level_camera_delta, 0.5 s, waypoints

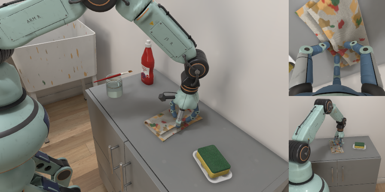R 152 550 619, -6 100 8, 38 -5 92, 44, tips 0 -30 147, 26 15 147, -26 15 147. Camera 1380, 1 58 81, 100 -2 0

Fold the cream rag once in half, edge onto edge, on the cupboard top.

R500510500500500500501t500500500i500500500m500500500
